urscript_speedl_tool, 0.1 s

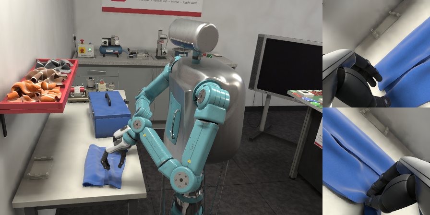R -159 741 1238, -1 100 0, -100 -1 -8, 0, tips 14 38 125, 20 52 126, 4 51 125. L -158 685 1014, -2 100 0, 98 2 19, 32, tips 15 -23 124, 21 -70 125, 4 -71 125. Base. Camera 768, 2 37 93, 100 -6 0

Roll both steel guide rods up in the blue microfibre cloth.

speedl(in_tool([-0.049, -0.008, 0.002, -0.01, -0.01, -0.24]), a=5) # right
rq_move(255) # right
set_thumb([0.000, 0.000, 0.000]) # right
set_index([0.000, 0.000, 0.000]) # right
set_middle([0.000, 0.000, 0.000]) # right
speedl(in_tool([0.000, 0.000, 0.000, 0.00, 0.00, 0.00]), a=5) # left
rq_move(170) # left
set_thumb([0.000, 0.000, 0.000]) # left
set_index([0.000, 0.000, 0.000]) # left
set_middle([0.000, 0.000, 0.000]) # left
set_base([0.000, 0.000, 0.00])
